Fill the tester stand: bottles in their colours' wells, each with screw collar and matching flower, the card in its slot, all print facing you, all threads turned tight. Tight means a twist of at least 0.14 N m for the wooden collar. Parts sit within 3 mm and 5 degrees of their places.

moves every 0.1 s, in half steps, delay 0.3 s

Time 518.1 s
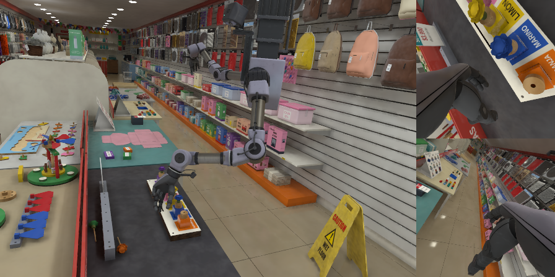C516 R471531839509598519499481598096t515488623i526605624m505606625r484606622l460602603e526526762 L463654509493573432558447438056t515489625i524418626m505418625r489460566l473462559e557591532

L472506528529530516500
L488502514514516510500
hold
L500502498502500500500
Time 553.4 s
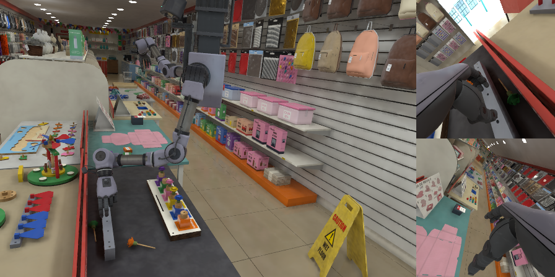C516 R376531810507598520490481598096t515488623i526605624m505606625r484606622l460602603e438526738 L401661508501600501462499593054t515488625i524419626m505419625r489460566l473463560e472604546

hold
hold
L494504499
L488510497
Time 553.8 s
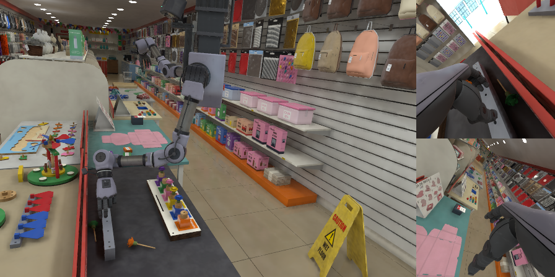C516 R376531810507598519490481598096t515488623i526605624m505606625r484606622l460602603e438526738 L401662508501600500462500593054t515488625i524419626m505419625r489460566l473463560e471604547

L476518496
L470524495500502500500
L471528493
L482528489
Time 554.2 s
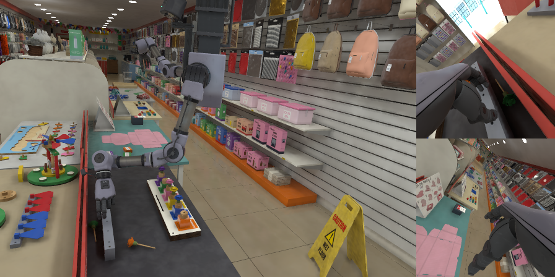C516 R376531810507598519490481598096t515488623i526605624m505606625r484606622l460602603e438526738 L399664507501600500462500593054t515488625i524419626m505419625r489460566l473463560e470604547

L490524489
L496516493
hold
hold
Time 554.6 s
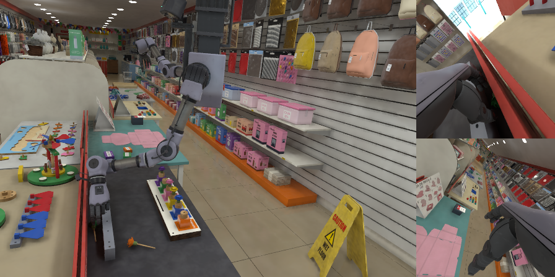C516 R376531810507598519490481598096t515488623i526605624m505606625r484606622l460602603e438526738 L394670506501600500463500593054t515488625i524419626m505419625r489460566l473463560e462602548

L500500498
hold
L500502500
L500504502
L500508502
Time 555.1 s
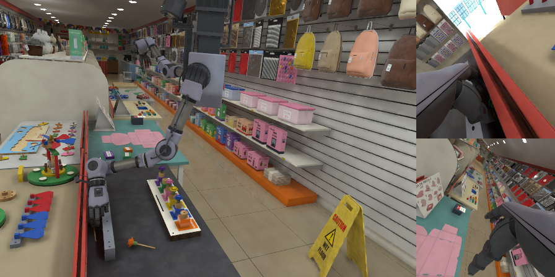C516 R376531810507598519490481598096t515488623i526605624m505606625r484606622l460602603e438526738 L393671505500600500463500593054t515488625i524419626m505419625r489460566l473463560e461602547

L500512500
L500512498
L500512500
L500512500
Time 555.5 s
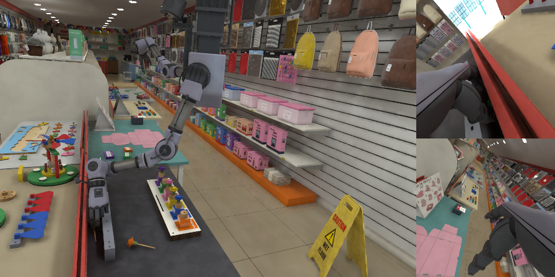C516 R376531810507598519490481598096t515488623i526605624m505606625r484606622l460602603e438526738 L393672505500600500463500593054t515488625i524419626m505419625r489460566l473463560e461602548

L500510500
hold
hold
L502500492t500499500i500501500m500501500
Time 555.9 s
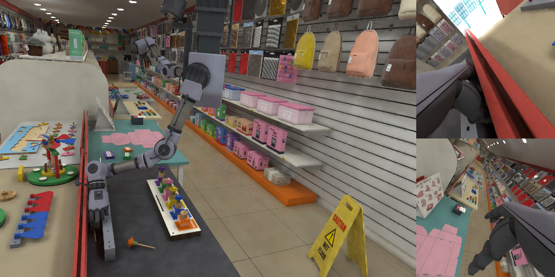C516 R376531810507598519490481598096t515488623i526605624m505606625r484606622l460602603e438526738 L393675505501600500463500593054t515488625i524419626m505419625r489460566l473463560e459601548

L506500483t500496500i500504500m500504500
L514500468t500495500i500505500m500505500
L519500457t500495500i500505500m500505500
L521500450t500496500i499506500m500505500
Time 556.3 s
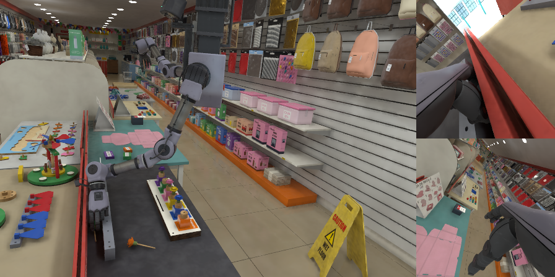C516 R376531810507598519490481598096t515488623i526605624m505606625r484606622l460602603e438526738 L393676504500600500463500593054t515488625i524419626m505419625r489460566l473463560e459601548

L519498447t500496500m500505500
L519500447t500496500m500503500
L521500448t500496499i500503499m500502499r500500499
L524500446t500499500i500501500m500501500r500500499
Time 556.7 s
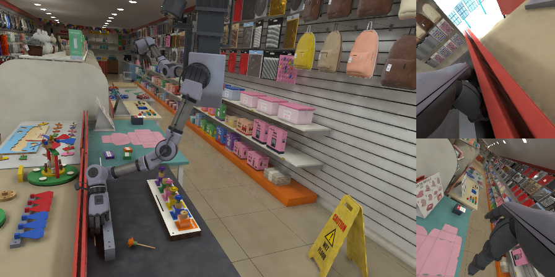C516 R376531810507598519490481598096t515488623i526605624m505606625r484606622l460602603e438526738 L397676496500600500463500593043t515482625i523425626m505425625r489460566l473463560e462601542

L522500446t500499500i500501500
L521500448i500499500r500500501
L522500446r500500501
L522500446m500499500
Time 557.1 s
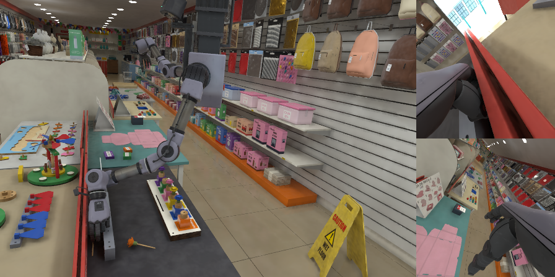C516 R376531810507598519490481598096t515488623i526605624m505606625r484606622l460602603e438526738 L402676484500600500463500593035t515478624i523429625m505428625r489460566l473463560e465600535

L522498446
L521498448
L521500448
L524500446
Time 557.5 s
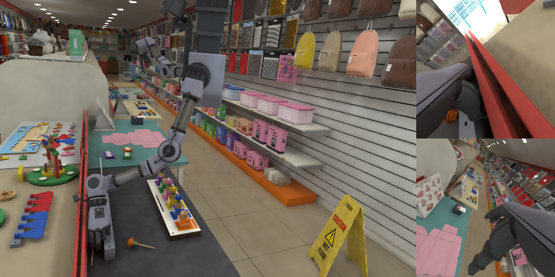C516 R376531810507598519490481598096t515488623i526605624m505606625r484606622l460602603e438526738 L406676473500600500463500593035t515479624i523428625m505429625r489460566l473463560e467598528

L522500446
L522500446
L521498450
L525498451
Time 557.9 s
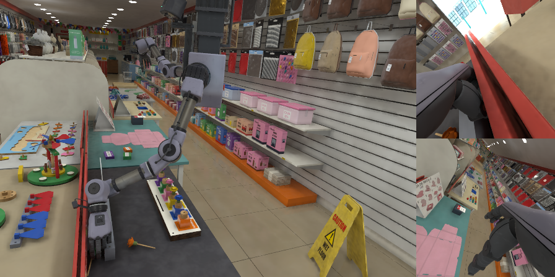C516 R376531810507598519490481598096t515488623i526605624m505606625r484606622l460602603e438526738 L411676461500600500463500593036t515478624i523428625m505428625r489460566l473463560e468595522

L525500457
L529500468
L533500477
L537500483
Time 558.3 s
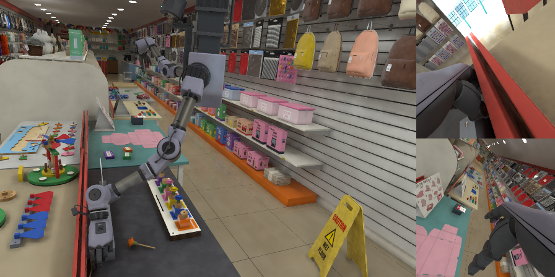C516 R376531810507598519490481598096t515488623i526605624m505606625r484606622l460602603e438526738 L416676450500600500463500593036t515478624i523428625m505428625r489460566l473463560e467592517

L537500483
L537500485
L537500485
L534500486
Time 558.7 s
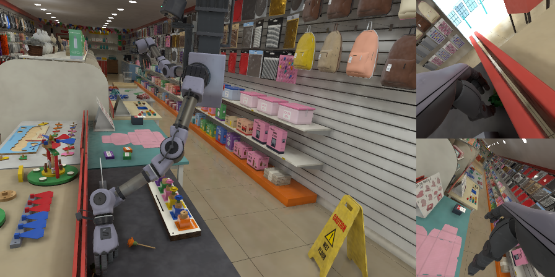C516 R376531810507598519490481598096t515488623i526605624m505606625r484606622l460602603e438526738 L423676444500600500463500593036t515478624i523428625m505428625r489460566l473463560e472591513

L532500487
L523500489
L514500493
L507500498
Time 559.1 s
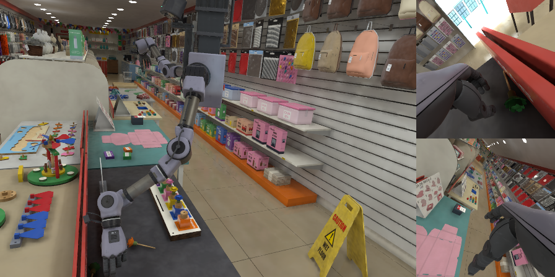C516 R376531810507598519490481598096t515488623i526605624m505606625r484606622l460602603e438526738 L431676441500600500463500593036t515478624i523428625m505428625r489460566l473463560e479590510

hold
hold
hold
Lt500502500i500498500m500498500
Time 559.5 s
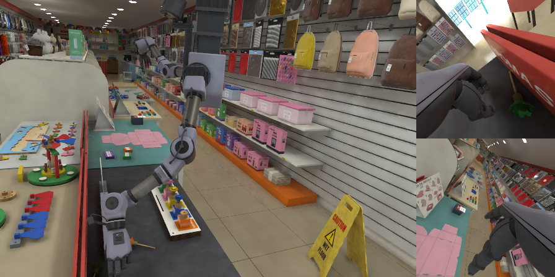C516 R376531810507598519490481598096t515488623i526605624m505606625r484606622l460602603e438526738 L434676439500600500463500593036t515478624i523428625m505428625r489460566l473463560e482589508

Lt500505500i500495500m500495500
Lt500509500i501491500m500492500
Lt500509500i501492500m500492500
hold
hold
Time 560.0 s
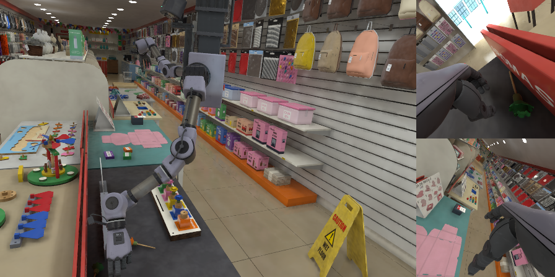C516 R376531810507598519490481598096t515488623i526605624m505606625r484606622l460602603e438526738 L434676439500600500463500593039t515480625i523426625m505426625r489460566l473463560e482589508

Li500499500
hold
hold
hold
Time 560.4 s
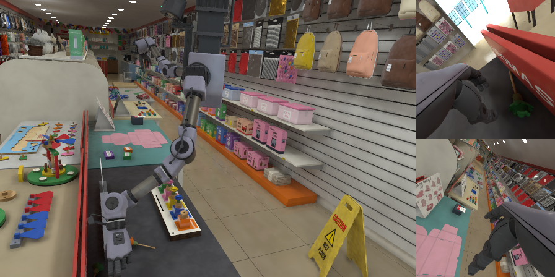C516 R376531810507598519490481598096t515488623i526605624m505606625r484606622l460602603e438526738 L434676439500600500463500593056t515489624i524418625m505418625r489460566l473463560e482589508

hold
L500498500
L500496500
L500486502
L499472506
L494454515
L490444522
L490452524
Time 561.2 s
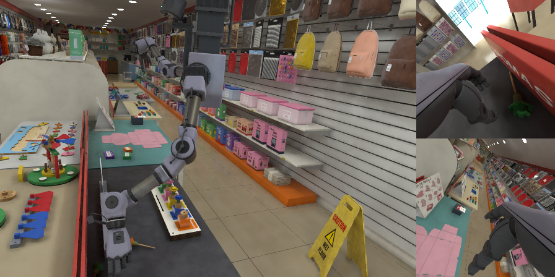C516 R376531810507598519490481598096t515488623i526605624m505606625r484606622l460602603e438526738 L434674439500600500463500593056t515489624i524418625m505418625r489460566l473463560e483588508

L493470521
L495484513
hold
L500500500
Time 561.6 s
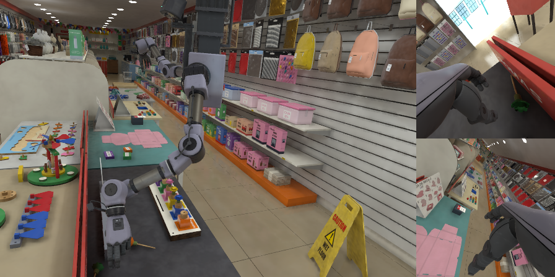C516 R376531810507598519490481598096t515488623i526605624m505606625r484606622l460602603e438526738 L432664443500600500463500593056t515489624i524418625m505418625r489460566l473463560e491584502

hold
hold
Lt500502500i500496501m500505498
Lt500509501i501489502m500518489
Lt500517500i502482500m500532472
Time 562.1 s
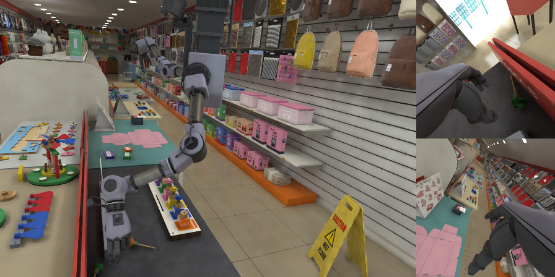C516 R376531810507598519490481598096t515488623i526605624m505606625r484606622l460602603e438526738 L432662445500600500463500593056t515489624i524418625m505418625r489460566l473463560e492583501

Lt500520499i502483499m500532460
Lt500515498i501488498m500520462
hold
hold
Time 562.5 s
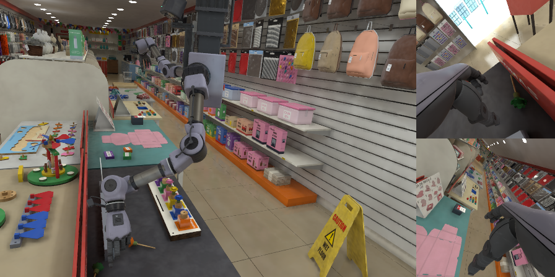C516 R376531810507598519490481598096t515488623i526605624m505606625r484606622l460602603e438526738 L432662445500600500463500593062t515501625i525404626m505444607r489460566l473463560e492583501

Lm500500496
L498500501500498502500t500494501i500502500
L492498508501490504500t500490501i499505501
L483496516504478509500t500488501i499508501
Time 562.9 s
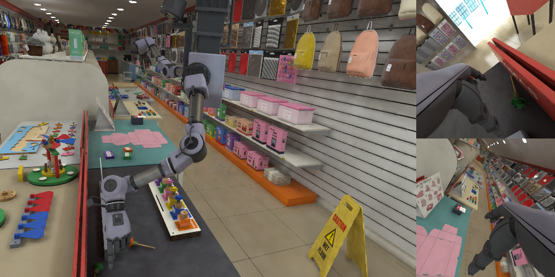C516 R376531810507598519490481598096t515488623i526605624m505606625r484606622l460602603e438526738 L432662445500600500463500593071t515512623i526395625m505457576r489460566l473463560e492583501

L471492526507466514500t500488500i499507499
L465490532508458517500t500489500i500505498
L468490529506462516500t500489500i500503498
L476494521503472511500t500489500i500504499
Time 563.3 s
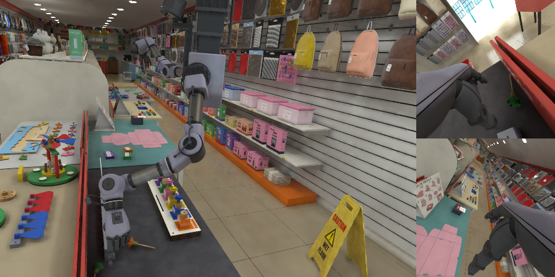C516 R376531810507598519490481598096t515488623i526605624m505606625r484606622l460602603e438526738 L429661448495600502453496588056t515501624i525406628m505456574r489460566l473463560e491583502

L489496512503486505500t500488500i499507500
Lt500489500i499510500
L500500498500500500500t500491500i499510500
Lt500493500i499511500
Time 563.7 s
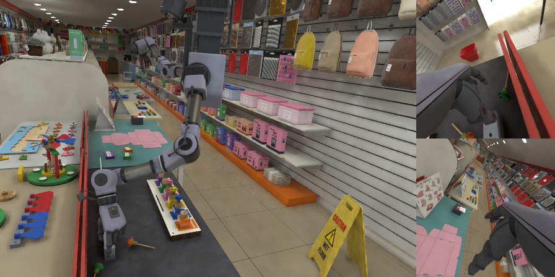C516 R376531810507598519490481598096t515488623i526605624m505606625r484606622l460602603e438526738 L423660453484599503433487573040t515488624i524411626m505456574r489460566l473463560e486585503

Lt500494500i499511500
Lt500495500i499511500
Lt500499500i500505500
Lt500498500i500505500
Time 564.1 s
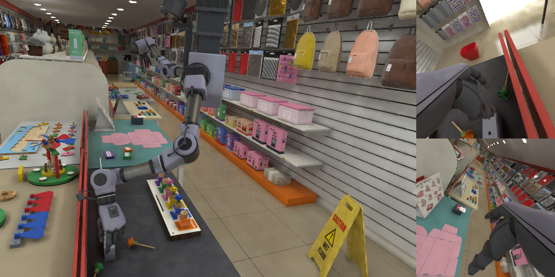C516 R376531810507598519490481598096t515488623i526605624m505606625r484606622l460602603e438526738 L423660453484599503433487573023t515477624i523423626m505456574r489460566l473463560e485585503

Lt500498499i500504499r500500499
Lt500501500i500501500r500500499 B500500501
Lt500499500i500502500 B505500507
Lt500496499i499505499m500500498r500500498l500500498 B516500521
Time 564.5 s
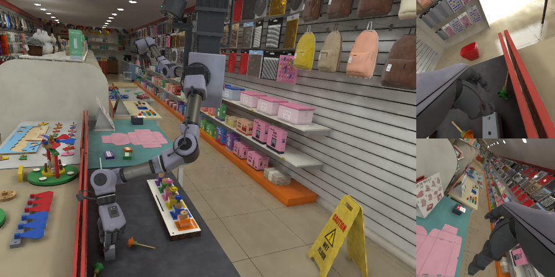C516 R376531810507598519490481598096t515488623i526605624m505606625r484606622l460602603e438526738 L423660453484599503433487573015t515474624i522432626m505456574r489460566l473463560e485585503

Lt500501500i500499500m500501500r500500501l500499500 B528500537
Lt500500501i500499500r500500501l500500501 B539501551
Lt500502501m500500501l500500501 B547502562
B552502567
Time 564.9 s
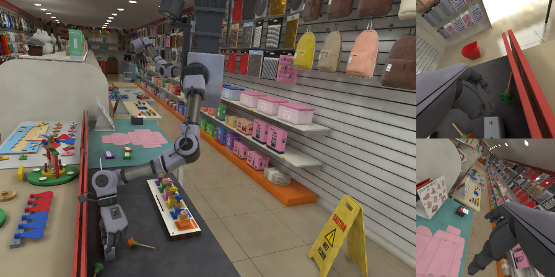C516 R365531805507598520486481597096t515488623i526605624m505606625r484606622l460602603e432526737 L426660451484599503430487570011t515472624i522436625m505456573r489460565l473463559e486585503

B553502569
B551502567
B547502562
B540501552
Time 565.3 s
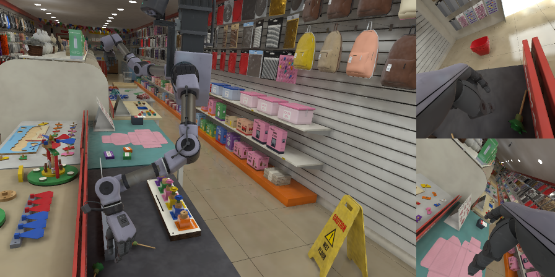C516 R311531776503598520468481593096t515488623i526605624m505606625r484606622l460602603e393526723 L437660439484599500418487556013t515473625i522434625m505457574r489460566l473462560e487584502

B530500540
B517500523
hold
hold
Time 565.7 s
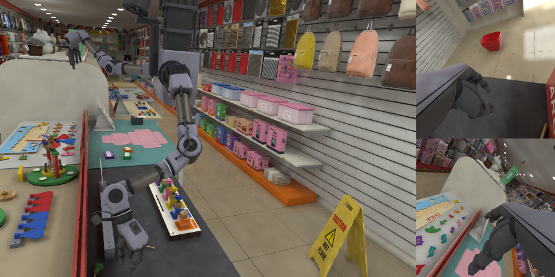C516 R266531740499598521453481586096t515488623i526605624m505606625r484606622l460602603e354526700 L449659430484599497410487541013t515473625i522434625m505456574r489460566l473462560e488584501

hold
hold
hold
hold
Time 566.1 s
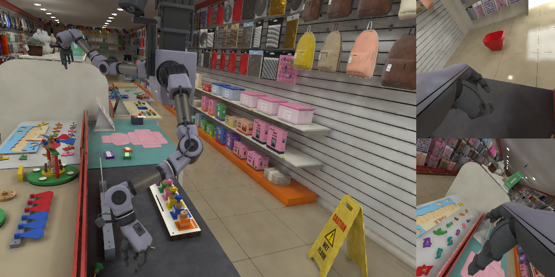C516 R261531735499598521451481585096t515488623i526605624m505606625r484606622l460602603e347526695 L452660429484599496409487539013t515473625i522434625m505456574r489460566l473462560e488585501

L486496499500496502500
L468490498501490504500
L440482499500480506500
L419476500501470511500
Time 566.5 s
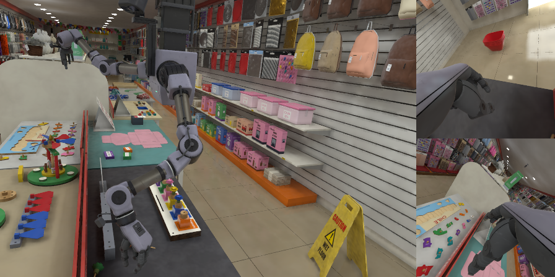C516 R261531735499598521451481585096t515488623i526605624m505606625r484606622l460602603e347526695 L451660429484599496409487539013t515473625i522434625m505456574r489460566l473462560e488585501

L403474507503460513500
L401480516506450516500
L413502534508442517500
L433524547511440515500
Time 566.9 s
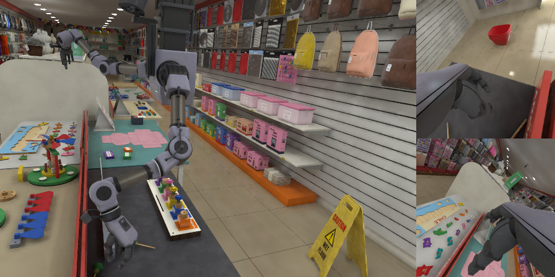C516 R261531735499598521451481585096t515488623i526605624m505606625r484606622l460602603e347526695 L437655429479598494404481522013t515473625i522434625m505456574r489460566l473462560e478587500

L460540552511448513500
L484544548510458511500
L497538530507474506500
L500526515t499503500
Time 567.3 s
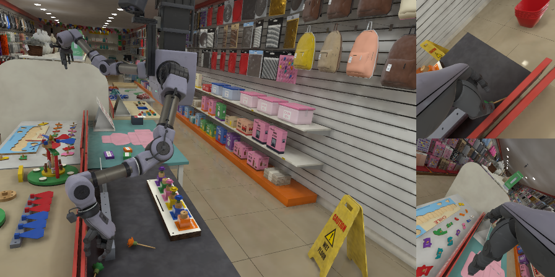C516 R261531735499598521451481585096t515488623i526605624m505606625r484606622l460602603e347526695 L420657437471595489407470479011t516471624i522434625m505456574r489460566l473462560e459588501

L501514504502498500500
hold
hold
hold
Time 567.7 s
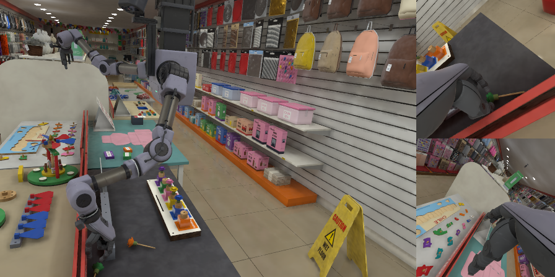C516 R261531735499598521451481585096t515488623i526605624m505606625r484606622l460602603e347526695 L419664443470594488413467463013t515473624i522434625m505456574r489460566l473462560e458590503

L500508500
L500520500t500500501
L500536500
L500548500500502500500t500499500
L501548502
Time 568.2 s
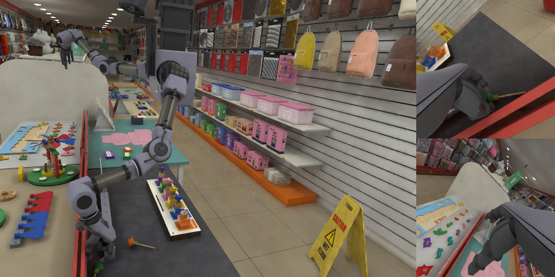C516 R261531735499598521451481585096t515488623i526605624m505606625r484606622l460602603e347526695 L419666443470595488413468463014t515474624i522434625m505456574r489460566l473462560e457590503

L502540500
L500528500
L498514500
hold
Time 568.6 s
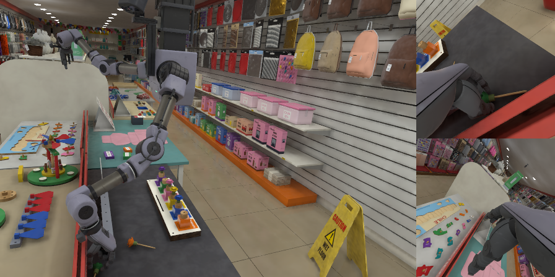C516 R261531735499598521451481585096t515488623i526605624m505606625r484606622l460602603e347526695 L419675443469595489413467464013t515473624i522434625m505456574r489460566l473462560e450589504

hold
hold
Lt500497500i500502500
Lt500495500i499504500
hold
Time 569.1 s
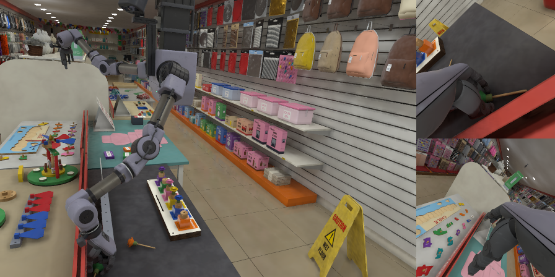C516 R261531735499598521451481585096t515488623i526605624m505606625r484606622l460602603e347526695 L419678443469595489413467464013t515473624i522434625m505456574r489460566l473462560e445588504

Lt500496500i499504500
Lt500496500i499504500
Lt500496500i499504500
Lt500498500
Lt501496499i500504499m500500499r500500499l500500499
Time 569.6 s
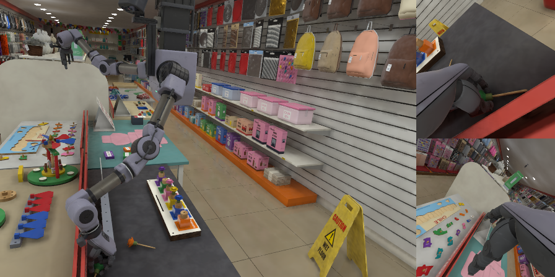C516 R261531735499598521451481585096t515488623i526605624m505606625r484606622l460602603e347526695 L419678443470595489413467464006t515468624i522438625m505456574r489460566l473462560e445588504

Lt501495498i500505498m500500497r500500497l500500497
Lt501493498i499507498
Lm500500497r500500497
Lm500500497r500500497l500500498
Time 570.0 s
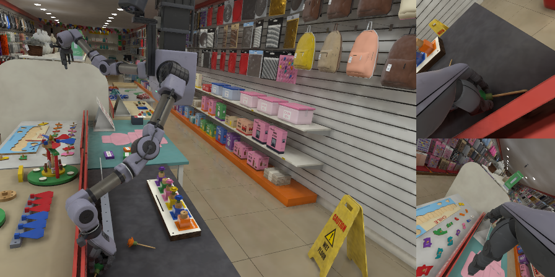C516 R261531735499598521451481585096t515488623i526605624m505606625r484606622l460602603e347526695 L419678443470595489413467464004t515467625i522440626m505456574r489460566l473462559e445588504

Lm500500497l500500498
hold
Lm500500497r500499498l500499498
L500496500
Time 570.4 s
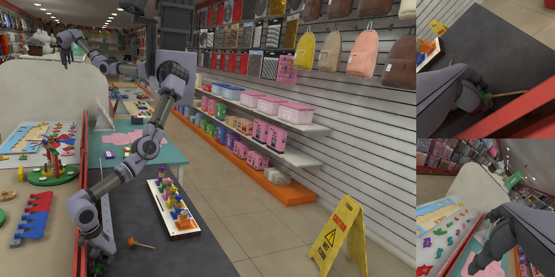C516 R261531735499598521451481585096t515488623i526605624m505606625r484606622l460602603e347526695 L419678443470595489413468464003t514466624i522441626m505456570r489460562l473462556e445588504

L500488500
L502470499498502500500
L505446495496504499500
L510424492495508497500
